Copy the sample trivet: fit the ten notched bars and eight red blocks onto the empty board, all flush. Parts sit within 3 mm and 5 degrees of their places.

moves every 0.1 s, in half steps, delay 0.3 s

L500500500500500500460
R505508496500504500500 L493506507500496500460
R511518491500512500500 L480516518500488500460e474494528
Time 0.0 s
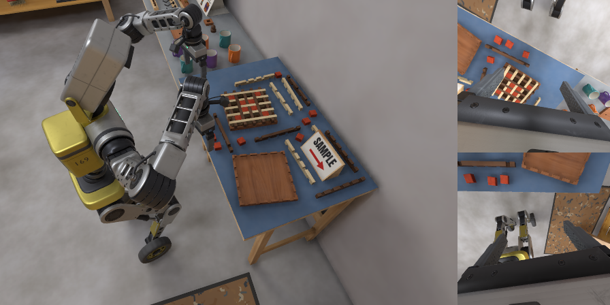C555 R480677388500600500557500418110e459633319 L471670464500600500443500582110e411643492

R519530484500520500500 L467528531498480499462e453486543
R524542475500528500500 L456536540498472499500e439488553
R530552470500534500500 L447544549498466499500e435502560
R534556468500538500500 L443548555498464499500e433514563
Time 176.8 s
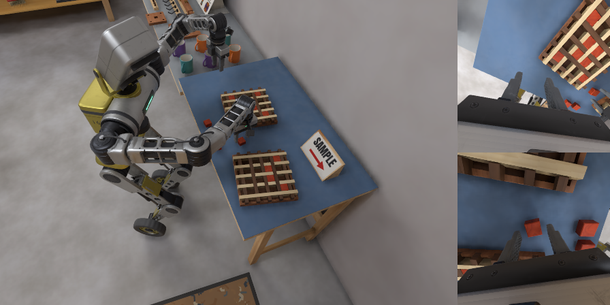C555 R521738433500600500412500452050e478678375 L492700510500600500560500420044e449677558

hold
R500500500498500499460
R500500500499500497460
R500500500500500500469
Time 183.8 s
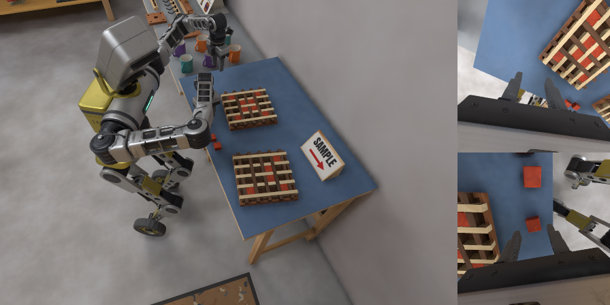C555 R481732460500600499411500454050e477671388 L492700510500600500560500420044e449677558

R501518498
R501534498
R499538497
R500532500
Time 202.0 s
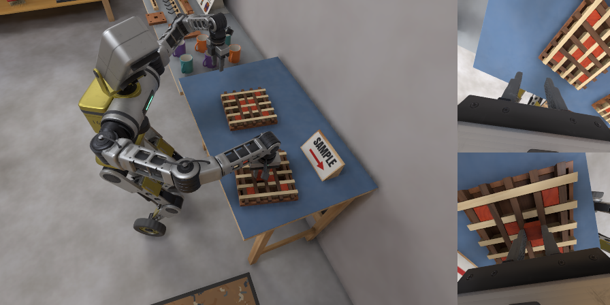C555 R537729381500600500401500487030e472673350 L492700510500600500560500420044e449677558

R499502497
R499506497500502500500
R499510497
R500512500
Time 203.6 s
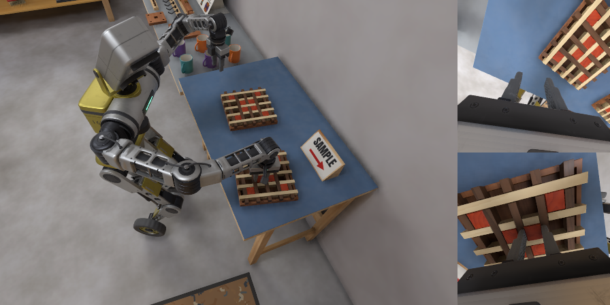C555 R538735380500600500401500488030e472677350 L492700510500600500560500420044e449677558

hold
hold
R494488498
R485474494
R467460487
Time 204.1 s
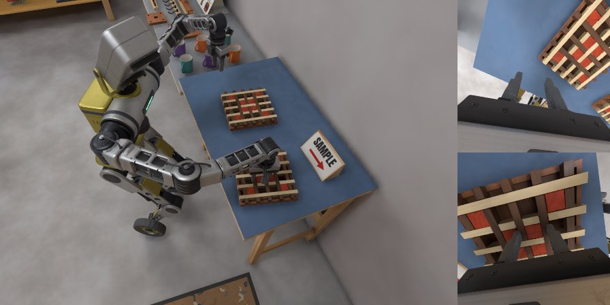C555 R538735380500600500401500488050e472677350 L492700510500600500560500420044e449677558

R449454479
R429452473
R417452470
R412454466
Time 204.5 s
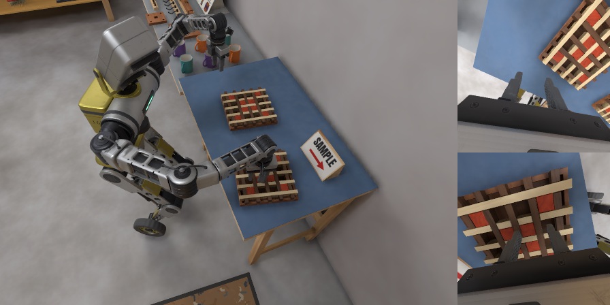C555 R531728378501600499401500488050e468672342 L492700510500600500560500420044e449677558

R412458466
R419464469e441480448
R429470473
R441476479
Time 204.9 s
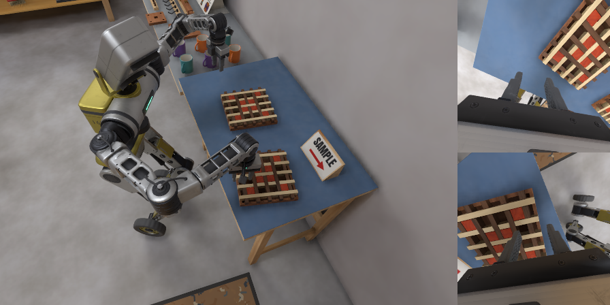C555 R515720372501600499401501488050e459669330 L492700510500600500560500420044e449677558

R455480484
R474488489
R489496495502500501500
hold
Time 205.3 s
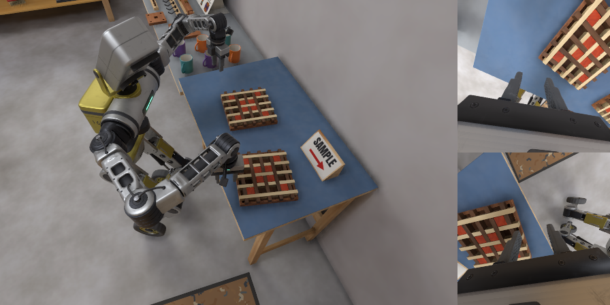C555 R501713367501600500401501488050e448666320 L492700510500600500560500420044e449677558

R502500501
hold
hold
hold
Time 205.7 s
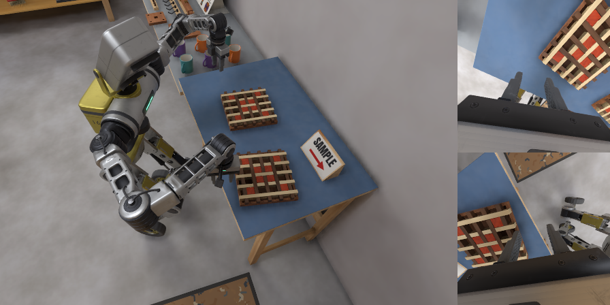C555 R499713366501600500401501488050e445666318 L492700510500600500560500420044e449677558

hold
hold
hold
hold
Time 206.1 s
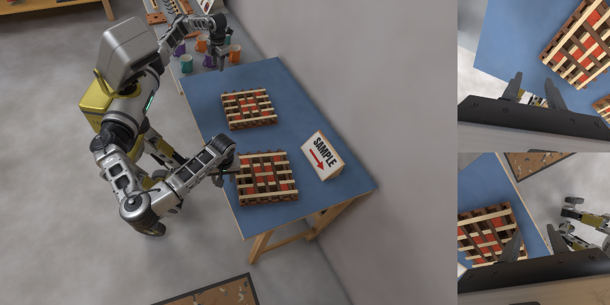C555 R499712366500600500401500488050e445666318 L492700510500600500560500420044e449677558

hold
hold
hold
hold
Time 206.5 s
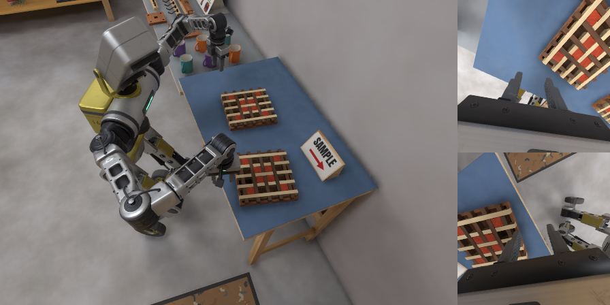C555 R499712366500600500401500488050e445666318 L492700510500600500560500420044e449677558

done
